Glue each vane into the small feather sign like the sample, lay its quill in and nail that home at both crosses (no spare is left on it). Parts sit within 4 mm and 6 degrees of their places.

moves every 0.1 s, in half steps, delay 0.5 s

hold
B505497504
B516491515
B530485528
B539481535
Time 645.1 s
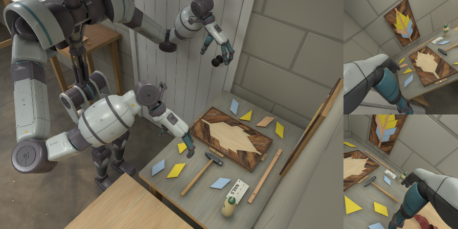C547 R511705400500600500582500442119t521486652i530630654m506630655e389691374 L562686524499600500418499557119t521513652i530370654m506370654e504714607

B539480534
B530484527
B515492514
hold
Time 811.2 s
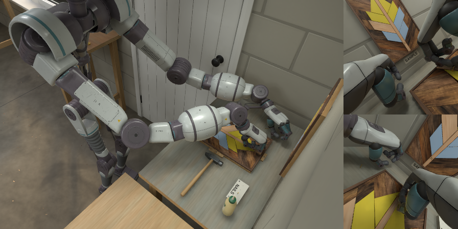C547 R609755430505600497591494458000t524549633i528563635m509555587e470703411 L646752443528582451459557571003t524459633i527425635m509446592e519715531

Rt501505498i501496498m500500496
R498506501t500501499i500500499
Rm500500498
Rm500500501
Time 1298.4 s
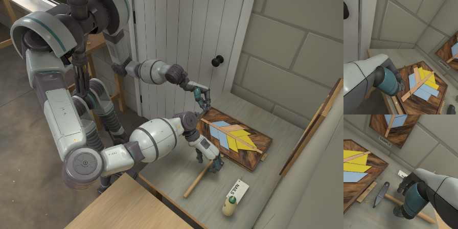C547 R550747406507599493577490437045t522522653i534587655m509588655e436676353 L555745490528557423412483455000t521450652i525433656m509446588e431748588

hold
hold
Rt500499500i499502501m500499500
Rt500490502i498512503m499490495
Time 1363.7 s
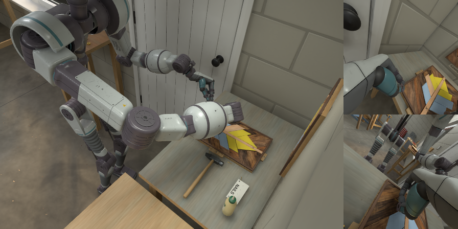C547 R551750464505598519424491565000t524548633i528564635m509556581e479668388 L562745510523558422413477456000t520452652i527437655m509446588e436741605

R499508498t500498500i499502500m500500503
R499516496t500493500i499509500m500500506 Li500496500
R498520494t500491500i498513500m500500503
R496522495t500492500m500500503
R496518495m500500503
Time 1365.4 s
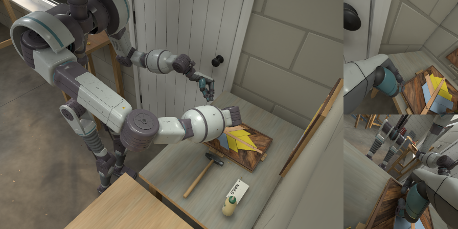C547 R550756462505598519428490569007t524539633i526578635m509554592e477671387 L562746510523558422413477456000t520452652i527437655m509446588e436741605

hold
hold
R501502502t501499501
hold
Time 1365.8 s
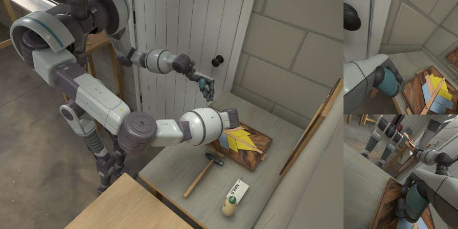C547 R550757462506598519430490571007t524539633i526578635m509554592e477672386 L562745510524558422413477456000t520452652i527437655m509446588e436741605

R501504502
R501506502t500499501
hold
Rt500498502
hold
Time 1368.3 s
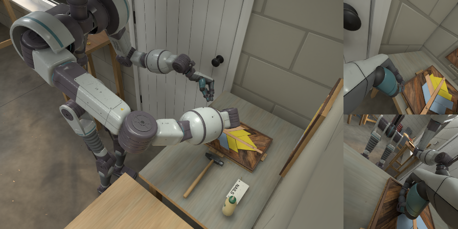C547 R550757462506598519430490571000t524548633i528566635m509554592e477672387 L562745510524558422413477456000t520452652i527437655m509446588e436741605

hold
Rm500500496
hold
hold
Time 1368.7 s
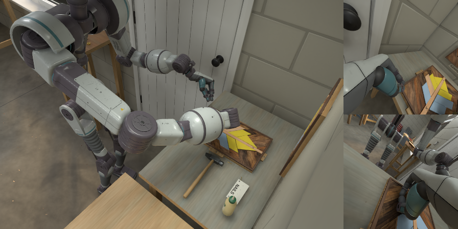C547 R550757463506598519430490571000t524548633i528566635m509555586e477672387 L562745510524558422413477456000t520452652i527437655m509446588e436741605

R501504498
hold
R499502498
hold
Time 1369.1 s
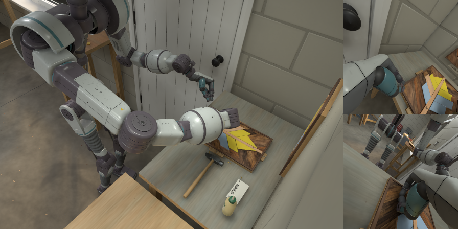C547 R550757463506598519430490571000t524548633i528566635m509555582e477672387 L562745510524558422413477456000t520452652i527437655m509446588e436741605

R500502500
hold
R500500500
hold
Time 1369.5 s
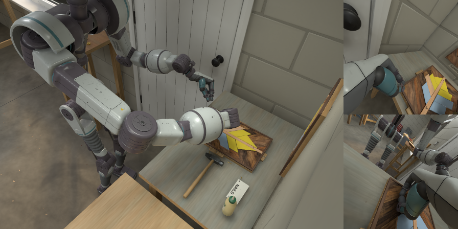C547 R550757462506598519430490571000t524548633i528566635m509555581e477672386 L562745510524558422413477456000t520452652i527437655m509446588e436741605

R500498500
R500496500
R500496500
R500494500t500503499i501496498m500501499
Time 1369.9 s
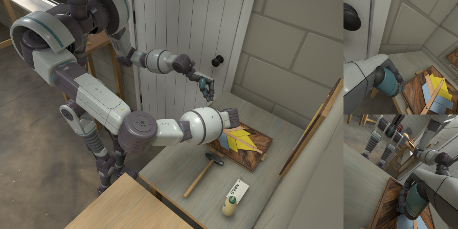C547 R550757462506598519430490571000t524548633i528566635m509555581e477672386 L562745510524558422413477456000t520452652i527437655m509446588e436741605

R500494500
R502494499
R500496500
hold
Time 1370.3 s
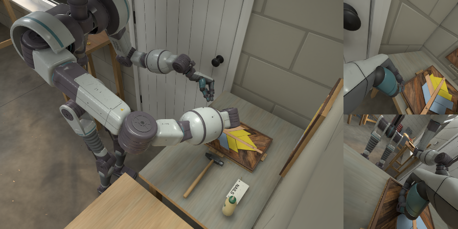C547 R550756462506598519430490571000t524548633i528566635m509555581e477672386 L562745510524558422413477456000t520452652i527437655m509446588e436741605

hold
hold
R500482500
R501464502
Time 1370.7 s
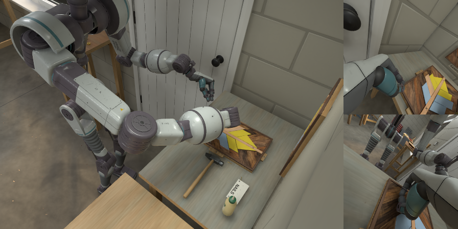C547 R550755462506598519430490571000t524548633i528565635m509556580e477671386 L562745510524558422413477456000t520452652i527437655m509446588e436741605

R501462504501504502500e502478493
R500476506502508508500
R503486503504516513500
R504492501507522517500
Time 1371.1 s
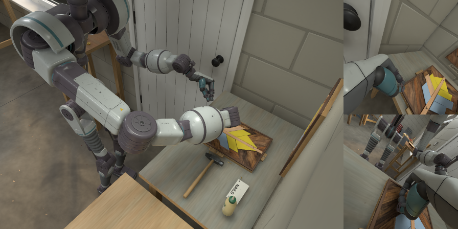C547 R550753462506598519430490571000t524548633i528565635m509556580e477671385 L562746510523558422413477456000t520452652i527437655m509446588e436741605

R502496499508528521500
R502496499508530521500
R502496501508530521500e489512493
R502496501508528521500
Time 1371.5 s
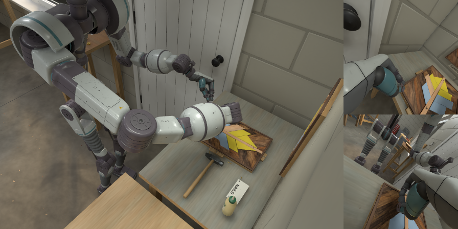C547 R550747463502598520435486575000t524548633i528565635m509556580e477668385 L562745510524558422413477456000t520452652i527437655m509446588e436741605

R502496501506528521500
R502498501507530523500
R502496501508530521500
R502496501508528521500e481512485
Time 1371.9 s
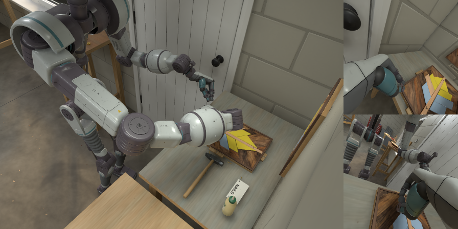C547 R551746464492596526456473586000t524548633i528565635m509556580e475671383 L562745510523558422413477456000t520452652i527437655m509446588e436741605

R500496500508528521500
R501498502508530521500
R501498502508530521500
R502498501508530521500e469532486
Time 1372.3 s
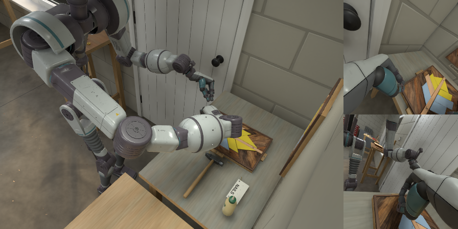C547 R551745464483593533480464591000t524548633i528565635m509556580e472675382 L562746510523558422413477456000t520452652i527437655m509446588e436741605

R501496502508528521500
R499498502508528521500
R501496502508530521500e465526481 Li499497500
R501500502508530521500e460536485
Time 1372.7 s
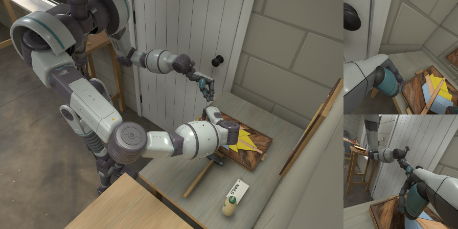C547 R551744465477588543507458590000t524548633i528565635m509556580e467678378 L562745510523558422413477456000t520452652i527437655m509446588e436741605

R500500500508530521500
R501494502508530521500
R501496502506530521500
R499498502506530521500e463518482
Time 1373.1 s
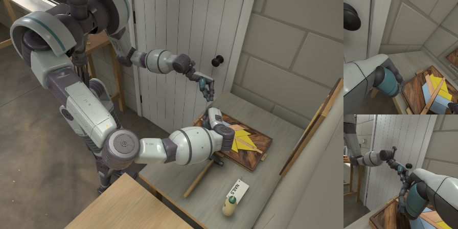C547 R551743466474581552532456584000t524548633i528565635m509556580e461683375 L562745510523558422413477456000t520452652i527437655m509446588e436741605

R499498502508530521500
R499498502508528521500e462520484
R498496501508528521500
R499498502508530521500
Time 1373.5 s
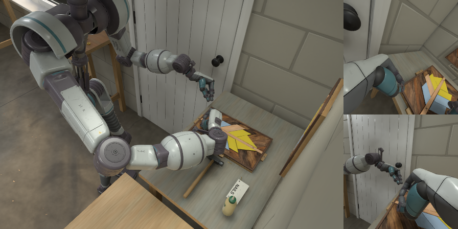C547 R551742467474574562556460572000t524548633i528565635m509556580e454687371 L562745510523558422413477456000t520452652i526437655m509446588e436741605

R499498502508530521500
R499496502508530521500e478482475 L499500498
R497496503506530521500 L492502481
R499496502506530521500 L487502462i500496500
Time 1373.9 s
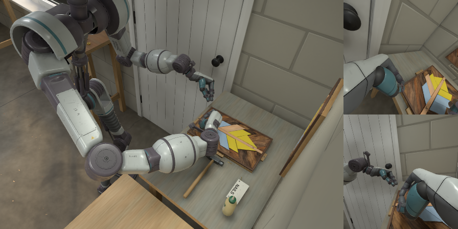C547 R551741468477566571576467556000t524548633i528565635m509556580e446691367 L562745510523558422413477456000t520452652i526437655m509446588e436741605

R497498503506528521500 L484502453
R497498503506528521500 L483502451e499518461
R499496504506528519500 L483500451e499516461
R499498502506528519500 L484502453e497516461
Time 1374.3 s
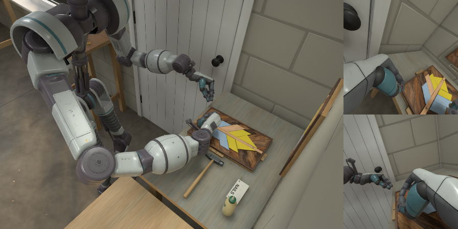C547 R551740469484559579591478535000t524548633i528565635m509556580e442687362 L562745508523558422413477456000t520452652i526437655m509446588e436742603

R499498502505524515500 L484500455e497514461
R499500502503516512500 L486502460e497512468
R499498502502508506500 L493500475e498508480
Re499496498 Le500502494
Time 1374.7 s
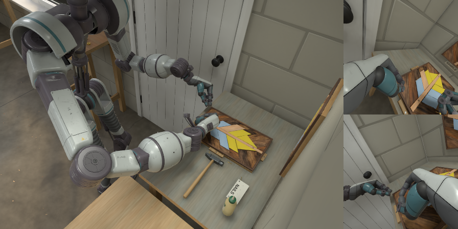C547 R551739470492553584599492515000t524548633i528565635m509556580e441679357 L558746498524559423413477456000t520452652i527437655m509446588e435746595

L500500500
hold
R500500500
R502504501501500502500 L499500498
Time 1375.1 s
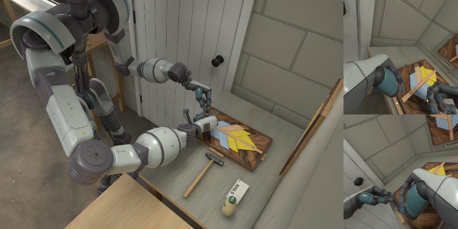C547 R551738470499550587600500501000t524548633i528565635m509556580e443671356 L556746490524559422413477456000t520452652i527437655m509446588e435748588

R515518508504502505500 L500504494
R529534514507504508500 L502510487
R535544519507506510500 L503516480
R535540519507506510500 L504518472
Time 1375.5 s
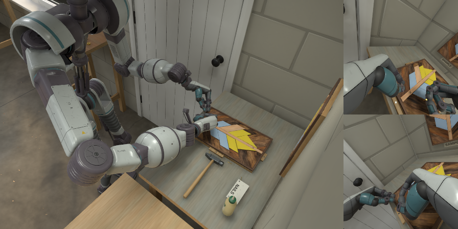C547 R551738470499550586600500501000t524548633i528565635m509556580e443672356 L556746490524558422413477456000t520452652i527437655m509446588e435748588

R522532512504504507500 L504520470
R510524505 L502520470
R504516499500502500500 L501516475t500499499e501506483
R500514500 L501510483e503504489
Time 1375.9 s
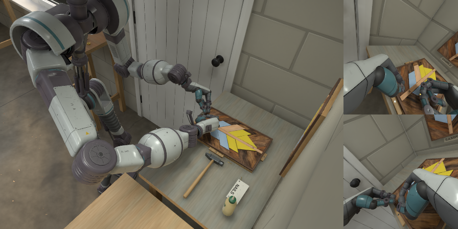C547 R556744473498547588600506499000t524548633i528565635m509556580e447678360 L556748487523558422413477456000t520452652i527437655m509446588e435749586

Le500502494
R501502502 L501502498
L500500500t501498500
hold
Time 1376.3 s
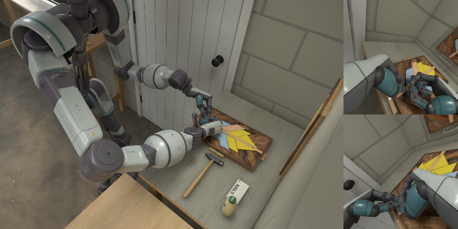C547 R559749475498545589600510498000t524548633i528565635m509556580e448683364 L557752481523558422413477456000t520453652i527437655m509446588e435751580

hold
hold
R501500498 L501502498
L501502496
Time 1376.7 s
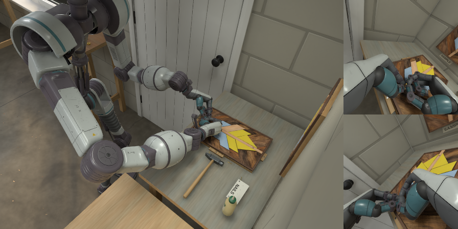C547 R559751475498545589600510497000t524548633i528565635m509556580e448684365 L557753480524558422413477456000t520453652i527437655m509446588e435751579

R501500498 L502502493
L502500493
L501500496
hold
hold
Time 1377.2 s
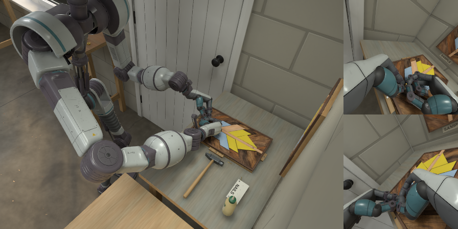C547 R559751475498545589600510497000t524548633i528565635m509556580e448684364 L557753480523558422413477456000t520453652i527437655m509446588e435751579

R500502500
R501504502
hold
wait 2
Rt500502499i500498499
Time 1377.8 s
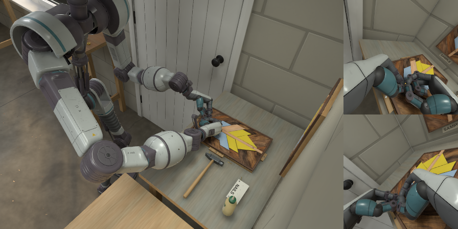C547 R559751474498545589600510497000t524548633i528565635m509556580e448684364 L557753479523558422413477456000t520453652i527437655m509446588e435751578

Rt500499500i500499500
Ri500501500
Rt500499500
R498500501t500498500i500502500
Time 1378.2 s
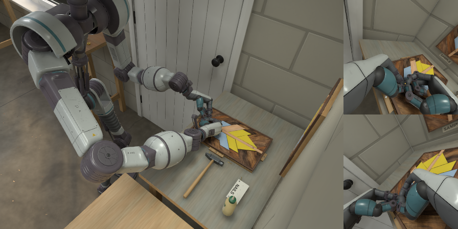C547 R559751475498545589600510497000t524548633i528565635m509556580e448684365 L557753479524558422413477456000t520453652i527437655m509446588e435751578

Ri500502500
R500500500t500493501i499505500m500500501
Rt500490501i499508500m500499506
Rt500490501i499507500m500500507
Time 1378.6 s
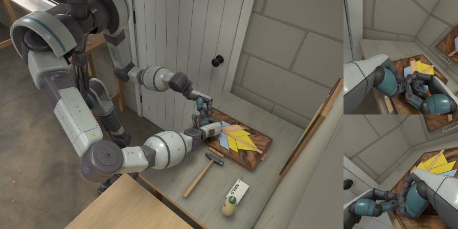C547 R559751475498545589600510497000t524547633i528566635m509556580e448684365 L557753479523558422413477456000t520453652i527437655m509446588e435751578

Rt500493500m500500507 Lt501498500i500496501
Rm500500506 Lt501497500i499497501
Rm500499505
Rt500504500 Lt501498500i499498500
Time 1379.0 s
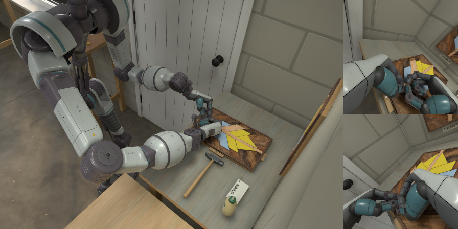C547 R559751475498545589600510497001t524542633i527571635m509555582e448684365 L557753479523558422413477456000t520452652i527438654m509446588e435751578

Rt500506500 Lt501498500
hold
Rm500500501 Li500501500
Lt501498500
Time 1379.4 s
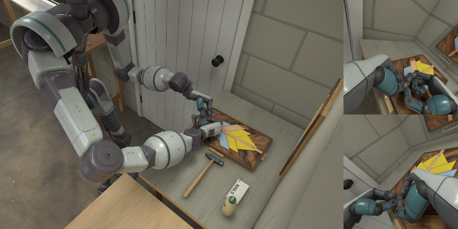C547 R559751475498545589600510497010t524535633i527575635m509554591e448684365 L557753479523558422413477456000t521450652i526436655m509446588e435751578

Rt500501500
hold
Lt501497500i500504499
hold
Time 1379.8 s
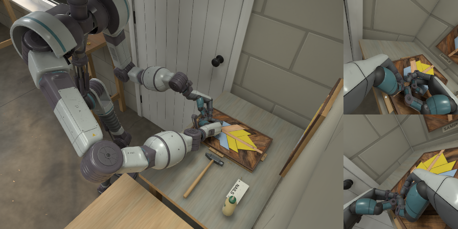C547 R559751475498545589600510497004t524540633i527575635m509554592e448684365 L557753479524558422413477456000t521449652i526434655m509446588e436751578

hold
L499502498t501499499i500502499m500500501
R499500502 L501502496t501500499m500500503
R496500501 Li500501500m500500503
